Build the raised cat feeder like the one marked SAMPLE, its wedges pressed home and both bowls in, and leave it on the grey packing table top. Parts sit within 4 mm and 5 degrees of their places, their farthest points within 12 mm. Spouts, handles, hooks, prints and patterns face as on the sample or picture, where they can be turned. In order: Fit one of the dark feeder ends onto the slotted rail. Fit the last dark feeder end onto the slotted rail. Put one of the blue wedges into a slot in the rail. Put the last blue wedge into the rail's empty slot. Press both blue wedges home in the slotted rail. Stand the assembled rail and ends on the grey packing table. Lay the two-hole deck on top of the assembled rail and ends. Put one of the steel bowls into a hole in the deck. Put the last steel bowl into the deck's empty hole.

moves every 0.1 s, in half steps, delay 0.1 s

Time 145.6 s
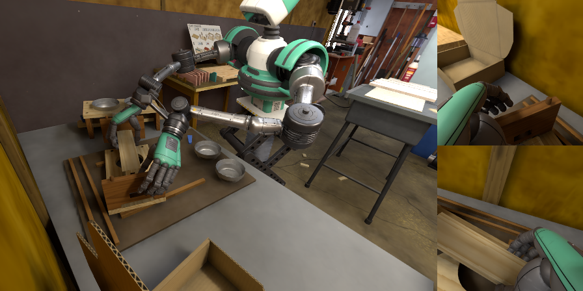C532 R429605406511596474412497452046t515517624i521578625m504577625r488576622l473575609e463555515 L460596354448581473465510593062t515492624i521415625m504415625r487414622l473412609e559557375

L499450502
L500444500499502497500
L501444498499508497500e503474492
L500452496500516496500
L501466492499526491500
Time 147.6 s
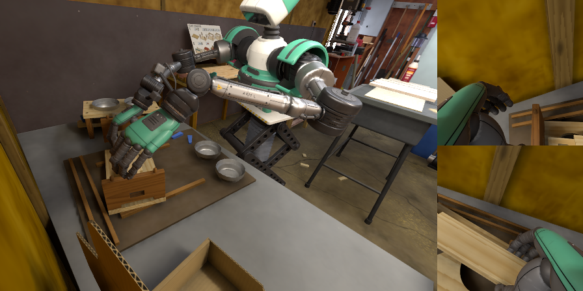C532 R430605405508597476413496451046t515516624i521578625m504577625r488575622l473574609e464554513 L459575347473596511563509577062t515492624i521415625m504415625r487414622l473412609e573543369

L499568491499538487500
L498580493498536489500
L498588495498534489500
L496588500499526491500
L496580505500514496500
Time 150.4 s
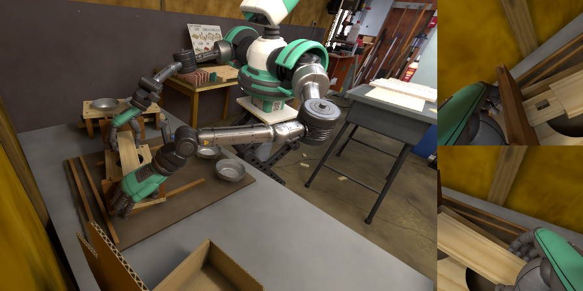C532 R431604402510597478413498450046t515516624i521578625m504577625r487575621l473574609e466554509 L458608347490598517586500551062t515492624i521415625m504415625r487414622l473412609e566552372

hold
hold
R504498495t501542486i500477495m501487497 L499498502
R507498488t501543484i500476494
R511496481r501493498 L499498502
R513496477 L499498502
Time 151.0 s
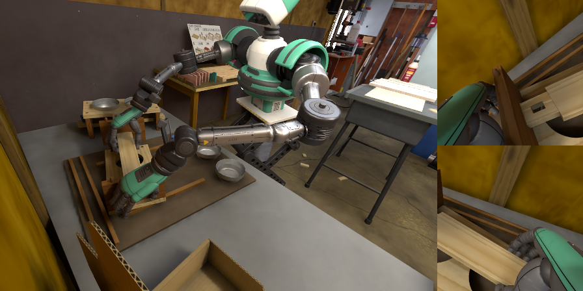C532 R432605400510597479413498450046t515516624i521577625m504577625r487575621l473574609e467554507 L458608347490598516586500551062t514492624i521415625m504415625r487414622l473412609e566552372

R517496472 L498498506
R515498471 L497500508
R515496471 L497500508t503500501
R516496474 L497500508
R516496474 Li501500501
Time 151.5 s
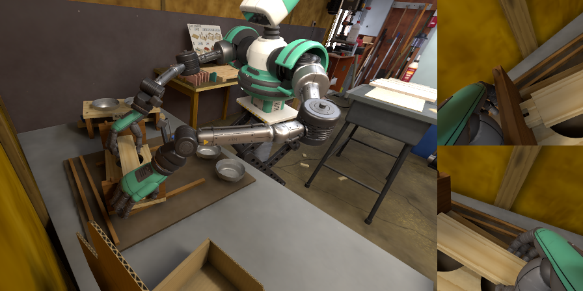C532 R435604394510597479413498450046t515516624i521577625m504576625r488575621l473574609e470553501 L458608348490598517586500551062t513492624i520415625m504415625r487414622l473412609e566552372

R516498474 Lt503500500
R513496475 L498500506t503500500
R512496479 Li501499500
R509496486 Lt502494500i500502500m500502500
Lt502488500i500505500m500503500
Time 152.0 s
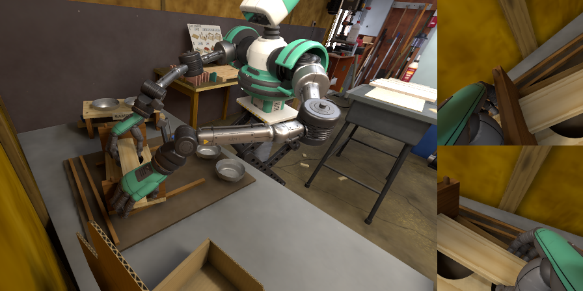C532 R437605389510597479413498451046t514516624i521577625m504576625r488576621l473575609e475552495 L458607348490598516586500551062t513492625i520415626m504415625r487414622l473412609e566552372

Lt502487499i501506499
Lt503492500
Lt502499500i501503500m500499500
Rt504544484 L499500502t502504500i501500500
L502500494498502499500t502505500m500498500
R506498496e501492498 L507500486t502505500i501499500
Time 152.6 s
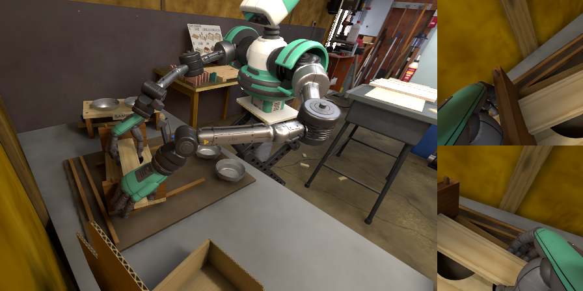C532 R437605389510597479413498451046t514516624i521577625m504576625r488576621l473575609e475552495 L458607348490598517586500551051t513483624i520417625m504417625r487414622l473412609e566552372

R504500501 L512500479t502505500
R500500506498502499500 L513488477
R498504512 L508470484t500503500i500499500r500501500l500501500
R498504512498502499500 L502444494t500503500i500498500m500499500l500500501
R498504510498502499500 L500426500
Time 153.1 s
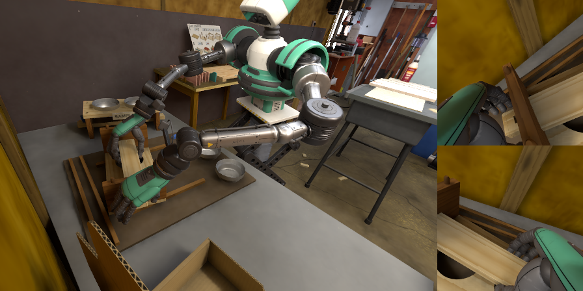C532 R437605389510597478413498451046t515516624i522577625m504576625r488575621l473574609e474552496 L460605343490598516586500551058t515489624i521416625m504416625r487414622l473412609e567551371

R500502506t501524495i499488498m500493498r500497499l500499500 L501414498
Rt500500501i500500501m500499500r500499500l499500500 L503416499
Rt500499500i500501500m500501500r500501500l500501500 L501428498
Rt500499500i500502500m500502500r500502500l500502500 L500450500
Rt500499499i500502499m500502500r500503500l500503500 L500472500
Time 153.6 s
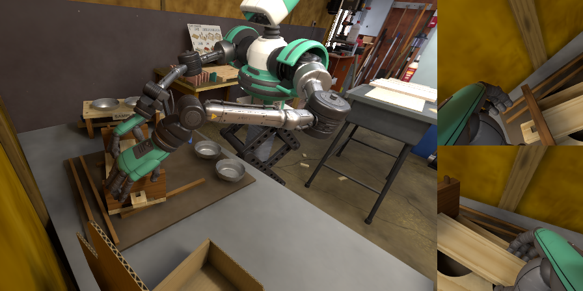C532 R437606391510597477412497452049t516514625i521579626m504577625r488576621l473575609e473553497 L461586343490598516586501551062t515491624i521415625m504415625r487415622l473412610e568545370

Rt499498499i500502500m500503500r500503500l500503500
Rt499492499i500507500m500508500r500508500l500508500 L500496500
Rt500489500i500512500m500512500r500513501l500511500
R500494500t500492500i500509500m500509500r500510501
R500484500t500497501i500503500m500503500r500504500l500507499
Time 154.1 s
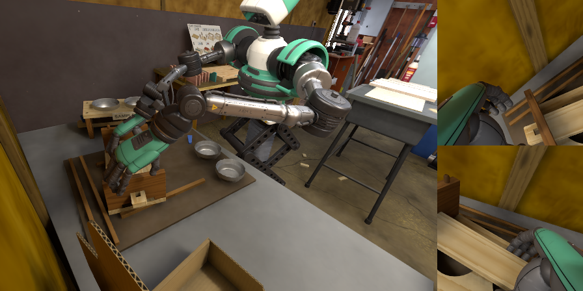C532 R437606391510597477412498452065t515506624i522587625m504586625r488585621l473584609e473553497 L461583343490598516586501551062t515491624i521415625m504415625r487415622l473412610e568545370

R499468502
R499448502t500501500e488468504
R499434502e486454503
R500428500e489454502
R502440501
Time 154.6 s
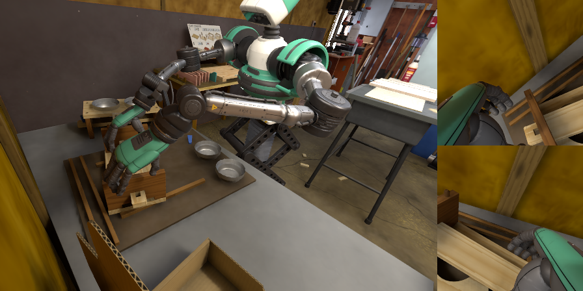C532 R437597391510597477412497452071t515504624i522590625m504589625r488589621l473591608e471547498 L460583343490598516586501551062t515491624i521415625m504415625r487415622l473412610e567544370

R500458500
R500476500
hold
R500496500
hold
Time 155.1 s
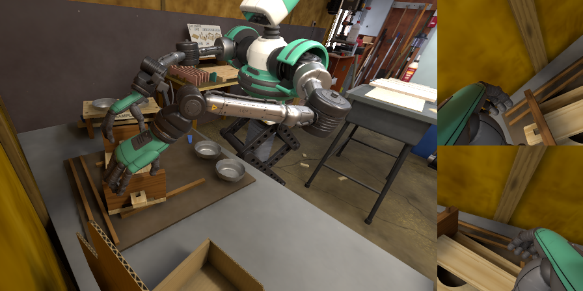C532 R437587391510597477412498452071t515504624i522590625m504589625r488589621l473591608e470543498 L460583343490598516586501551062t515491624i521415625m504415625r487415622l473412610e567545370

hold
Rl500499500
Rt500499500i499502500m500495499r500499500
Rt500494500i497507500m500478491r500484497l500493502
Rt500488500i495512499m501463473r500463482l503470499
Rt500486499i495513498m502463460r502455459l507450479
Ri497508498m500478462r502471453l505458455
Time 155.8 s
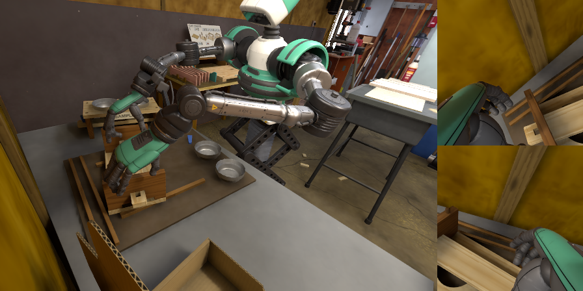C532 R437587391510597477412498452069t515495624i518600625m506558607r488560610l475569610e470543498 L461583343490598516586501551062t515491624i521415625m504415625r487415622l473412610e567545370

Rm501492477r502489469l503481457
Ri499501500l499499474
Rt500499500m501500496r500500497l500501493
Rm500500498r500500498l501500498 Ll499499499
Rr500500498l501500498 Lt500501500i500499500m500501500
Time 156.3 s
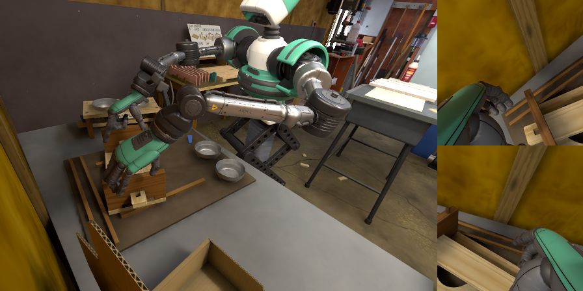C532 R437587391510597477412498452072t515488623i515606624m506544575r490540570l479538562e470543498 L461583343490598516586501551062t515491624i521415625m504415625r487415622l473412610e567545370

Rr500500498 Lt500506501i499493501m500513496r500508499l500501500
Rr500500498 Lt500513500i497486500m501530480r501531486l502519500
Rr500500498l500501499 Lt500517499i495483498m502535462r502541467l507544485
Lt500515498i496488497m502526461r502534454l507546462
Lm501511475r502515464l503527456
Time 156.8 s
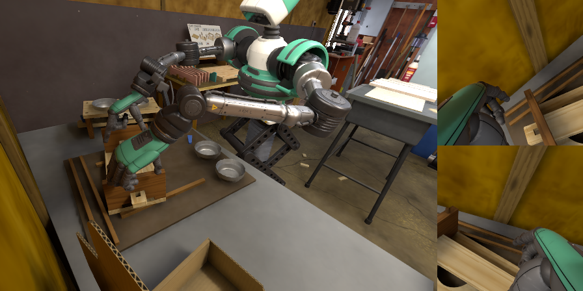C532 R437587391510597477412498452072t515488623i515606624m506544574r490540567l479539559e470543498 L461583343490598516586501551067t515506624i517398625m505450595r489453597l478447602e567545370

Ll500505469
Lm500501494l500497488
Lm500500495r500499495l501500495
Ll501500497
Lr500500498l500500498
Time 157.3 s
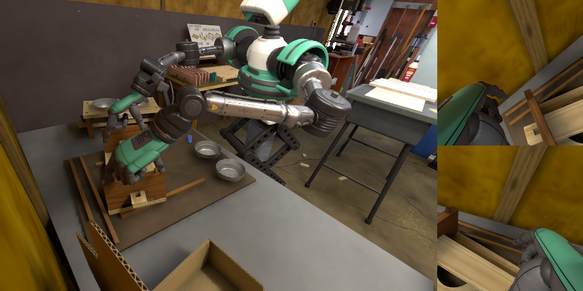C532 R437587391510597477412498452072t515488623i515606624m506544574r490540567l479539559e470543498 L461583343490598516586501551072t515513623i516395623m506456575r490460568l479461561e567545370

Lr500500499
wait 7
R505498510500496500500t500504502i500498501 Lt500492501i499507502
R511498521500490500500t500510502i500493502 Lt500487501i499516502
R520500544501482498500t500512501i500489502 Lt500484501i500518502
R530500562501472498500t500513500i500488500 Lt500486500i500514500
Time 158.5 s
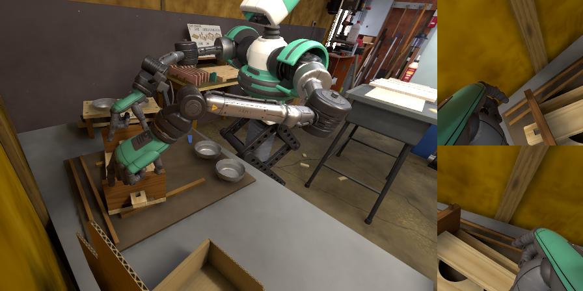C532 R439587393511597477415497448062t515495625i515599626m506544574r490540567l479539559e468543501 L461583343490598516586501551056t515502624i515406625m506456575r490460566l479461560e567545370

R539500578499466497500t500510500i500494499 Lt500486500i500512500
R544500584499462497500t500511500i500497498e462508603 Lt500487500i500512500
R544500584501460498500t500513500i500495499 Lt500487500i500512500
R539502578500458500500t500511500i500489500 Lt500490500i500505500
R534504570501458498500t500510500i500488500 Lt500493500i500505500
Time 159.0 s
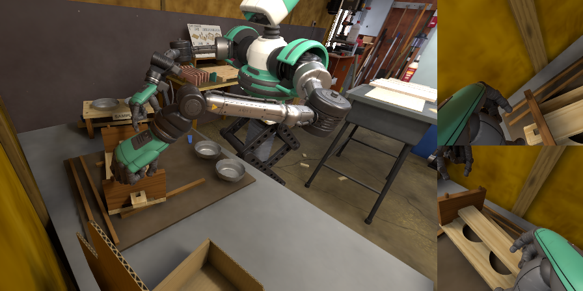C532 R449587412518597481434497425037t515514625i515587625m506544574r490540567l479539559e459545523 L460583343490598516586501551026t515482624i515426625m506456575r490460566l479461560e567544370

R528508562501460498500t500502500i500488500 Lt500494499i501510498m500500499r500500499l500500499
R525508554501460498500t500501500i500495500 Lt500501500i500502500m501500500
R521510546501460498500t500502500i500496500 Lt500497499i500504499
R517512540501460498500t501509498i501491498m500500499r500500499 Lt502483496i502515496m500500498r500499498l501500498
R513514535500460500500t500501500i500498500m501500500 Lt500498500i500502500m499500500r500499500l501500500
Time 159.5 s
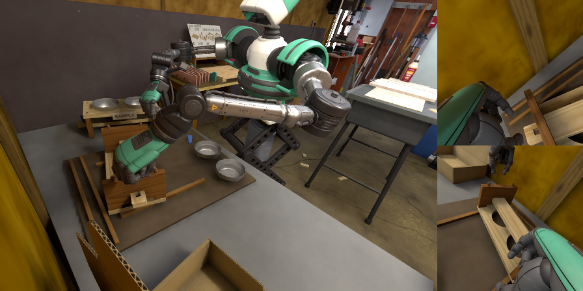C532 R455589427523597489464498407024t515520625i515574625m506544574r490540567l479539559e457548539 L461583343490598516586501551016t515475623i516432624m507457574r490460565l478461559e568545370

R510516529500460500500t500507499i500493499m500500499 L500500500t500505502i499494502r500500501l500500501
R507516526500460500500t499497501i499503501m500500501e500508504 Lm500500501
R508516524502458501500t500498500
R508516524502460501500
R511516523502460501500
